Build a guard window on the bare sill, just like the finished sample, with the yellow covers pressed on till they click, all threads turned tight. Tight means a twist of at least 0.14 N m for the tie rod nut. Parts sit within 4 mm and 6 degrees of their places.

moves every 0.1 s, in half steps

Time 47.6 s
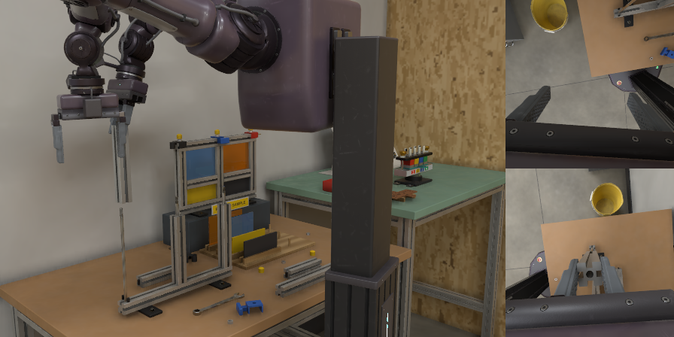C510 R418537573479595478429501570030e487463639 L419543521501600500586500550110e441461453

R495502487
R503498497
hold
hold
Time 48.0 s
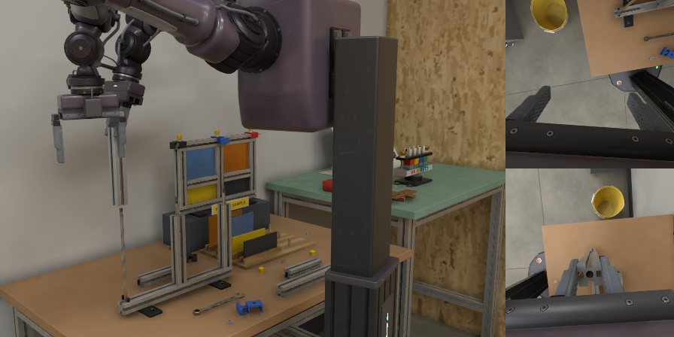C510 R417537571479595478428500569030e486463637 L419543522501600500587500550110e441461453

hold
hold
R505498502
R506498504
hold
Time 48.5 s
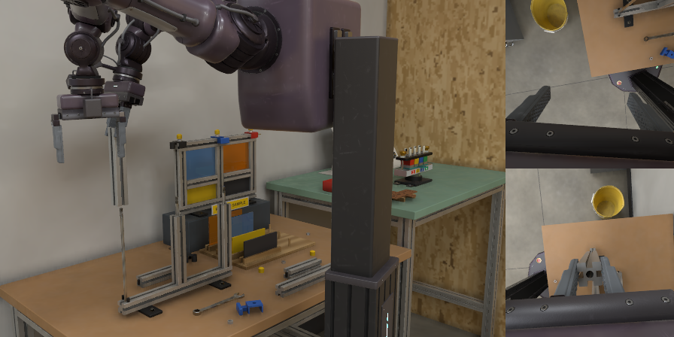C510 R417538571479595478428500569030e487463638 L419543521501600500586500550110e441461453

hold
R504498501
hold
R504498501
R503504503
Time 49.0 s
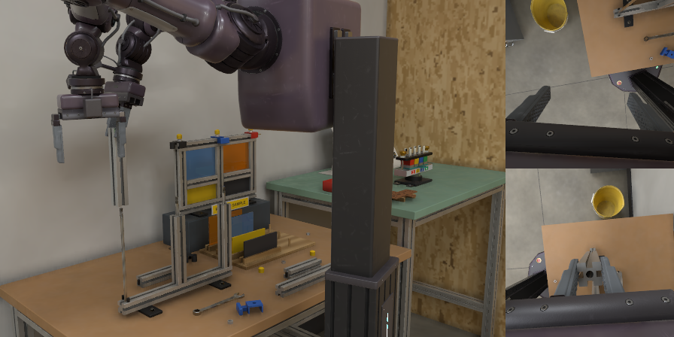C510 R417538571479595478428500569030e487464638 L419543521501600500587500550110e441461453

R503510503
R503512503
R503510503502500499500
R504504501
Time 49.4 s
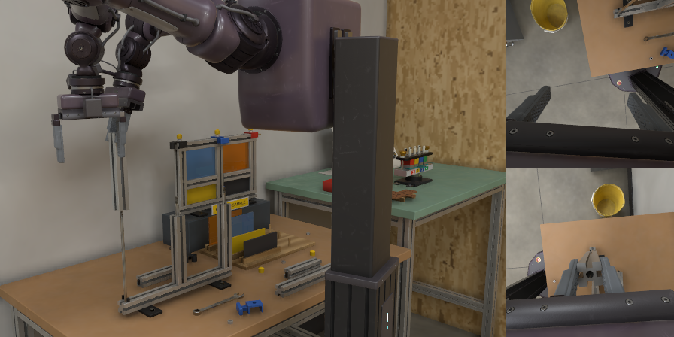C510 R417541572479595478428500569030e486465638 L419543522501600500587500550110e441461453

hold
hold
hold
R503496501
hold
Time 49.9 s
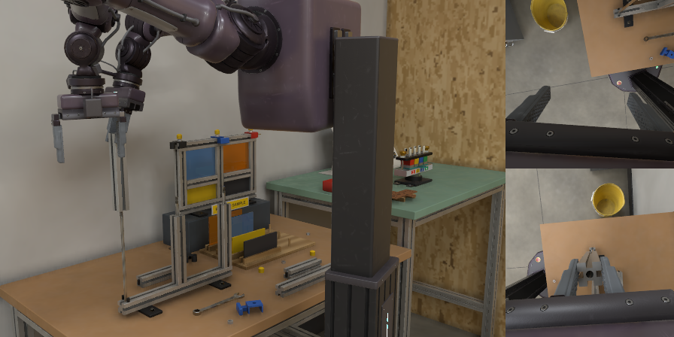C510 R417541572479595478428500569030e486465637 L419543521501600500586500550110e441461453

R503504509496500501500
R504514518492500501500
R503518516
R503516508
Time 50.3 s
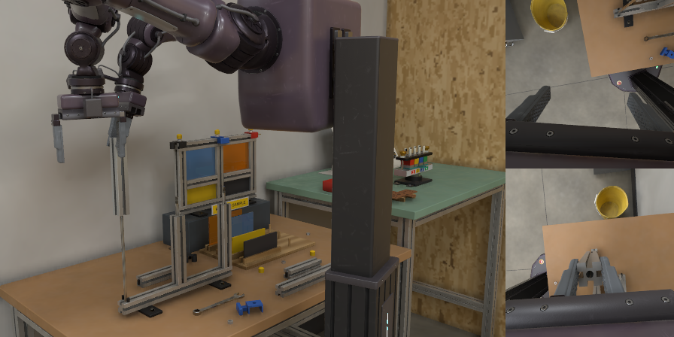C510 R417544574480594473428504569030e487468641 L419543522501600500587500550110e441461453

R503510497505500502500
R504506486511500502500
hold
R502498495
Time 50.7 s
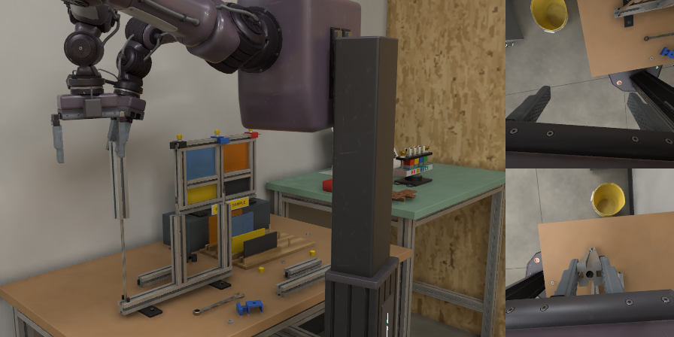C510 R417546571479595478428500569030e485468638 L419543521501600500587500550110e441461453

hold
hold
R505522502
R504550501
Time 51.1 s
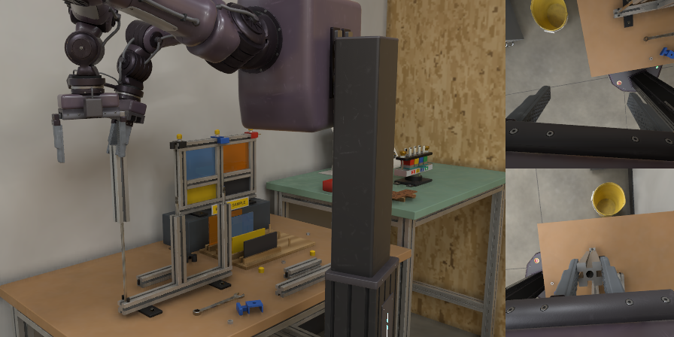C510 R417550572479595478428500569030e485469638 L419543522501600499587500550110e441461453

R502572499
R502584499
R504588499
R504588501
